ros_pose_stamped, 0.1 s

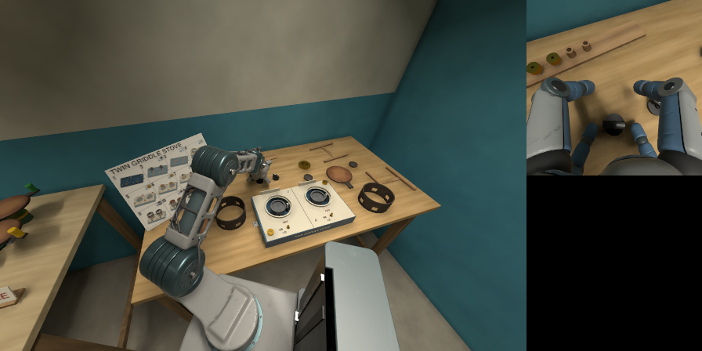R 147 -657 50, 7 -62 -78, -77 46 -44, 88, tips 0 -54 157, 54 0 157, 0 54 158, -54 0 157. Base. Head -77 42. Camera -41 81 724, 17 -72 -67, -97 -22 0
pose: {position: {x: 0.1469, y: -0.6570, z: 0.0501}, orientation: {x: 0.415, y: -0.847, z: 0.313, w: 0.111}}
gripper: {position: 0.0883}
thumb: {thumb_x: 0.0000, thumb_y: -0.0537, thumb_z: 0.1573}
index: {index_x: 0.0535, index_y: 0.0000, index_z: 0.1574}
middle: {middle_x: 0.0000, middle_y: 0.0536, middle_z: 0.1576}
ring: {ring_x: -0.0537, ring_y: 0.0000, ring_z: 0.1573}
base: {forward: 0.0000, left: 0.0000, turn_left: 0.000}
head: {pan: -1.344, tilt: 0.739}

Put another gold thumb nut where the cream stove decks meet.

pose: {position: {x: 0.1469, y: -0.6573, z: 0.0683}, orientation: {x: 0.415, y: -0.847, z: 0.313, w: 0.111}}
gripper: {position: 0.0891}
thumb: {thumb_x: 0.0000, thumb_y: -0.0540, thumb_z: 0.1574}
index: {index_x: 0.0541, index_y: 0.0000, index_z: 0.1574}
middle: {middle_x: 0.0000, middle_y: 0.0541, middle_z: 0.1576}
ring: {ring_x: -0.0543, ring_y: 0.0000, ring_z: 0.1574}
base: {forward: 0.0002, left: 0.0000, turn_left: 0.000}
